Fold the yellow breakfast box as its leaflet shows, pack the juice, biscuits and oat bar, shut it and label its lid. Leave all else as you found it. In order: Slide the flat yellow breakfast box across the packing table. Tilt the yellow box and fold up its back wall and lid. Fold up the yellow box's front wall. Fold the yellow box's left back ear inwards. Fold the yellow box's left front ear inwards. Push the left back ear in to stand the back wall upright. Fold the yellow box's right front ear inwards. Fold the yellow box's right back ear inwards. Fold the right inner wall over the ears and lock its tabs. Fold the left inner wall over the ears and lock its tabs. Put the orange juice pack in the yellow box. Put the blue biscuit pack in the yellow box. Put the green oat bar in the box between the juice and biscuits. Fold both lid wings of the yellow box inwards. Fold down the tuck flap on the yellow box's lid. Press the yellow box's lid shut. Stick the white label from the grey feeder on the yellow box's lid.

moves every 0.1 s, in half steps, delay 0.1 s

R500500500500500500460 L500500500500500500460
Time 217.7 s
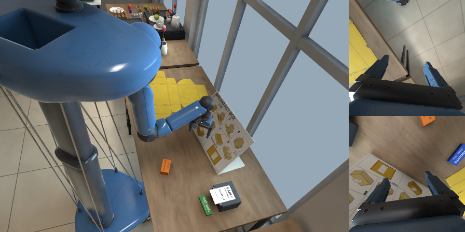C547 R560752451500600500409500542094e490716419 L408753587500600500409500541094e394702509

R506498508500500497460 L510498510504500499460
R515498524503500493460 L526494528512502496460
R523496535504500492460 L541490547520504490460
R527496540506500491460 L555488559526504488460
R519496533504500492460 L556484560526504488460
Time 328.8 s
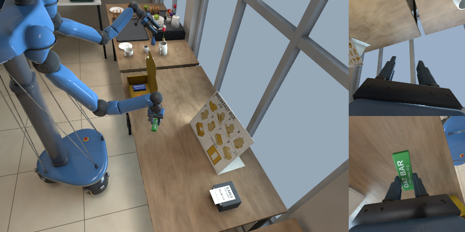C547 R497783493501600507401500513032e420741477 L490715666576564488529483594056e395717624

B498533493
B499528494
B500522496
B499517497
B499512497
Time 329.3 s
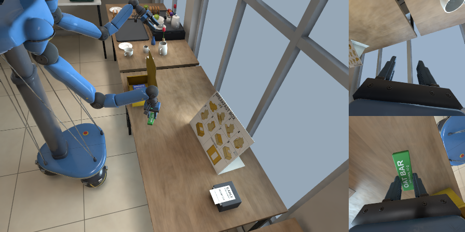C547 R491783504502600507401501515032e413741491 L488715678575564486531483593056e392717639

B500506498
hold
hold
hold
hold
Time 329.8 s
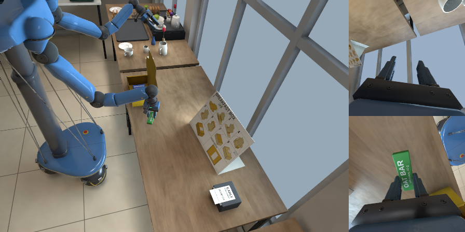C547 R491783505501600507401500516032e412741494 L488715678575564486532483593056e391717642

hold
hold
hold
hold
hold
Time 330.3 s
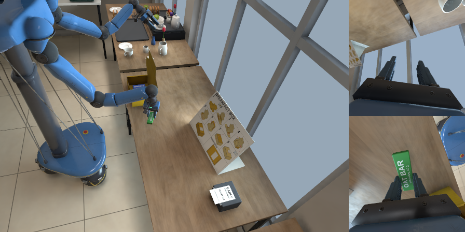C547 R491783506502600507401500516032e412741494 L488715679575564486532483593056e391717642

R479496525509514496500 L493516473499510506500
R457490556517530490500 L482536444495520511500
R444472580520542483500 L468552422498528511500
R442452597519550479500 L460560408503534508500
R448442605516554481500 L460564401506538508500
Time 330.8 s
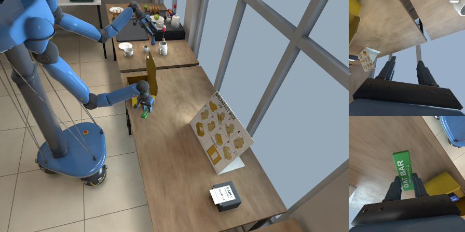C547 R482779519515597517409507541032e401747495 L483724665567569473548487587056e390721638

R458440609515556487500 L463564398505540511500
R471452617514556495500 L466564396500544517500
R481468623511556505500 L466562399498544521500
R482484629506554515500 L471554412495538521500
R480498629502552523500 L475544429494530519500
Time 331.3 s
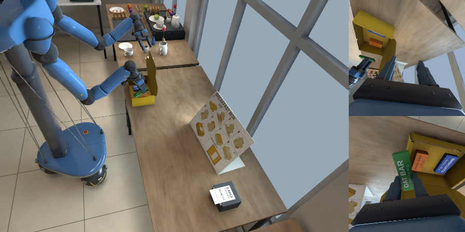C547 R472766552529594514443505582032e393749506 L473741637542577453579494561056e387731628

R475514615497546527500 L483526456497520512500
R474528593494538526500 L490512480497510507500
R486550552496522515500 L497502492
R499572516
R504584499 L499498498
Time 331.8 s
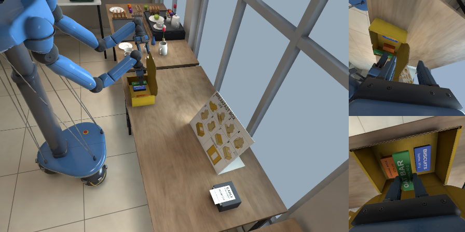C547 R468775576514599503473501596032e402740524 L470747629529579446586503550056e388731624

R508582497
R506570498
R504556499
R503542500
R502532499501500502511
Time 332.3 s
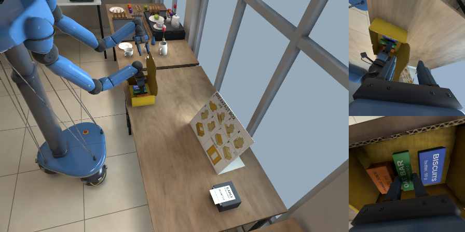C547 R469794576514599504472500596032e400741522 L469747629529579446586503551056e388731624

R502516499
hold
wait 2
R499500498
hold
hold
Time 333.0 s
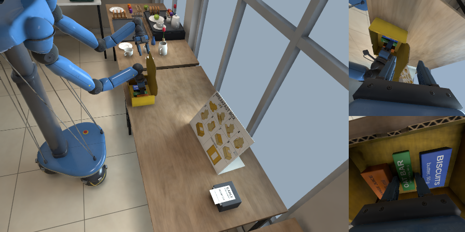C547 R469798576513599505473499596043e401741521 L469747629529579446586503551056e388731624

hold
hold
hold
L500498497
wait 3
R497476500
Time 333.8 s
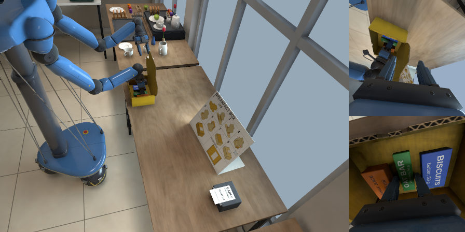C547 R469798576513599505472499596043e401741521 L470747628529579446586503551056e388731624

R496452501
R494432499
R494420499
R493414497
R496418491502498499513 L500500500
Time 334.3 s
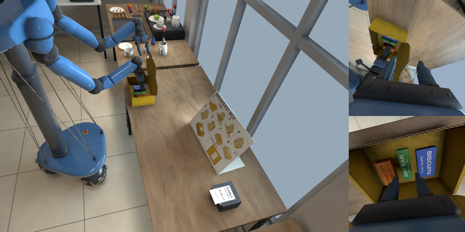C547 R468779576513599505472499596043e401740522 L470747628529579446586503551056e388731624

R517442455509488491500
R539468415517478485500
R546476390520468480500
R545472381521460475500
R543466385517450473500
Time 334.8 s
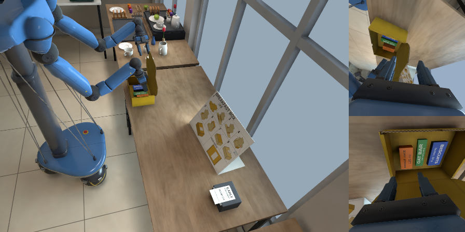C547 R476768556523595521453492588056e399745511 L470747628529579446586503551056e388731624

R540460395513442471500
R540458416510436473500
R544460438508430477500
R550458464508428484500
R550458481510430490500
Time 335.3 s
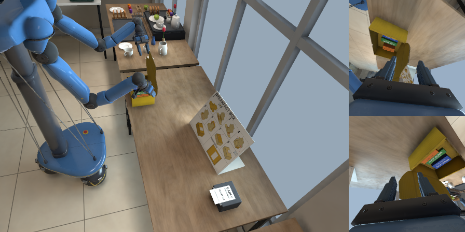C547 R487757532524584548411500545056e402747496 L469747629529579446586503551056e388731624

R543456498510438497500 L500500500
R530458510510448503500
R518470514508464504500
R508484511504482502500
R500492507501494502500
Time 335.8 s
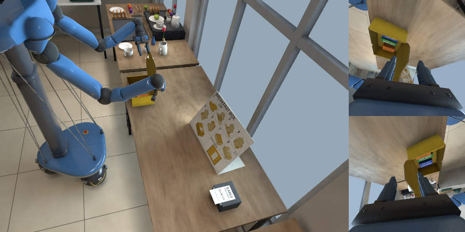C547 R496747533497579561400498498056e424732493 L470747628529579446586503551056e388731624

R498496501500498500500
R500500500
hold
hold
hold
R497514510 L503514490
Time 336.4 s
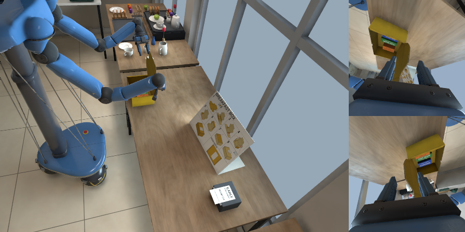C547 R496747534496579561400498496056e425731493 L470747628529579446586503551056e388731624

R492528520 L506526481
R493530525 L506530478
R496528522 L508528480
R497526520 L509526481
R497522517500500500460 L508522484501500502460
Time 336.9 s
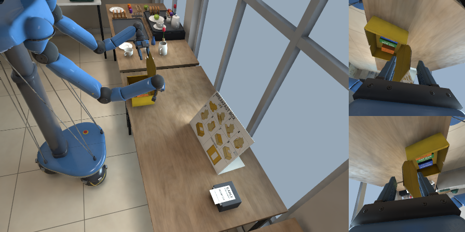C547 R495754539496579561400498496056e423733495 L471754624529579446586503551056e387733621

R500512510500500500460 L504514492501500502460
R500502503500500500460 L500504497500500500460
hold
R498500501500500500460 L500498500500500500460
R500500500500500500460 L500498500500500500462
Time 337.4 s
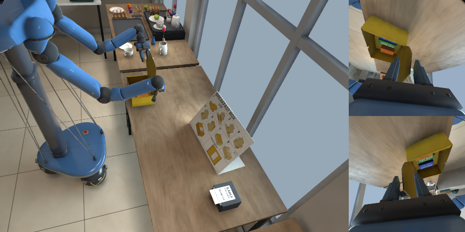C547 R495756541496579561400498496032e422734496 L472756622529579446586503551030e387734620

hold
hold
hold
hold
R497498500500502500500 L497500500502496499500
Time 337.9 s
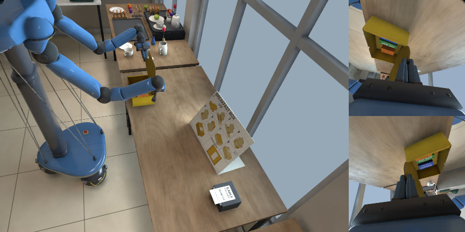C547 R495756541495579561400498496006e422734496 L472756622528579446586503550006e387734620

R483500500500518497500 L484500492502480496500
R467500499503536493500 L470502482503462493500
R458502501503546490500 L464502474501456492500
R459502505504548492500 L468504474500454490500
R465504510507546493500 L476504473500454490500
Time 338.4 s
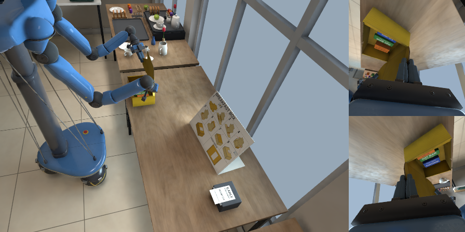C547 R488756540520577560404503528006e404745495 L466756618549578461565497576006e372746611

R471506511507544493500 L481506474499454491500
R474506512505544494500 L487506475499454491500
R475506513505546494500 L487506475499454491500
R476506515508546494500 L488506474497454492500
R477506516508546494500 L490508473497454492500
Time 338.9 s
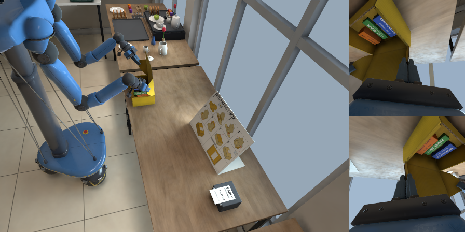C547 R481758543550571549426506567006e384753495 L461758612568572486526495597006e354753600

R480506517508546494500 L493506473496456491500
R481506519509546496500 L494506475496456491500
R482506520510546497500 L497506475494454492500
R485506521509544496500 L500506476494454492500
R484510519510540493500 L498510477495460489500
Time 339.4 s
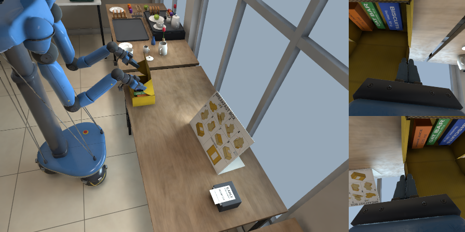C547 R476759548570565528462501592006e372755495 L459759605574566515481499598006e344755594

R483514515512534486500 L494514478497466482500
R482524506512522476500 L487524485503478473500
R479532498513508466500 L480532490510492463500
R478538494512500459500 L478538494514500458500
R481538491513500456500 L480540497514500458500
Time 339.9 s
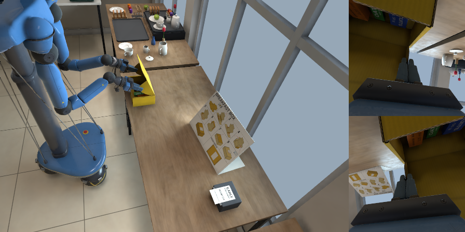C547 R471764549587545521478497598006e362756489 L456764602584545530465504594006e332756594

R490532490510502463500 L487534502511498465500
R497524490507502473500 L492526506510498473500
R495524496506498478500 L496524501509502479500
R490524503504494482500 L494526492507506483500
R492516506 L496518491
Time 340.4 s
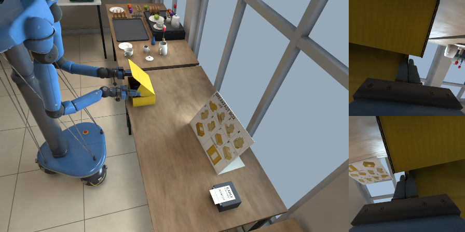C547 R468772548596514524476496597006e353754480 L453771601593515532467505594006e320754596

R497506502500498497500 L498506497500502497500
hold
R500500500
R500500500500500500516
hold
hold
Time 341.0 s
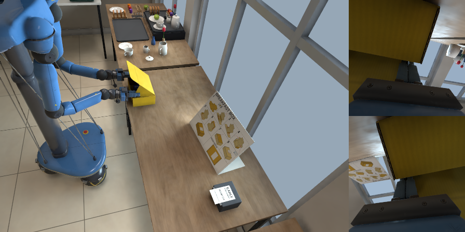C547 R467773548596512526474496597006e352754480 L452773600594512530469505595006e319754596

hold
R497498500
R483494493
R465490486
R459490481
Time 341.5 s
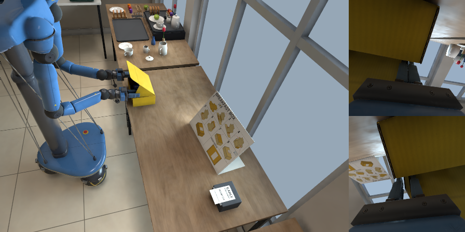C547 R465773548596512526474496597022e351754478 L452773601594512531469505595006e319754596

R458486479500500500540
R449468458499500498540
R443446435498500497540
R445422434495498494540
R450400445493496490538
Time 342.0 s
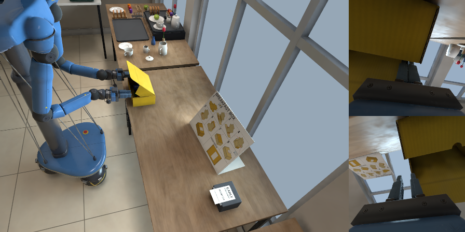C547 R452765537596511526474497597027e339749466 L452773601594512531469505595006e319754596

R466384467488496484500
R487376489481496477500
R512380513470500475500
R534390533462502475500
R551414550457504482500
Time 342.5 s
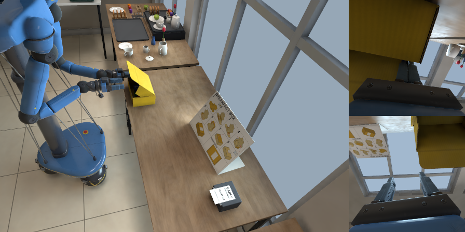C547 R445734531596501528473518594065e332744459 L452773600594512531469505595006e319754596

R562438559452508488500
R566462571444506498500
R566480578439502507500
R561496584433494517500
R551510587429488525500
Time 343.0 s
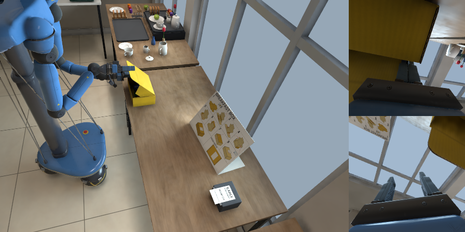C547 R463718550597511523476566571065e364756491 L452773600594512531469505595006e319754596

R534520581429480532500
R517526571431474535500
R498532558435468537500
R482538543438466540500
R466542525447468539500
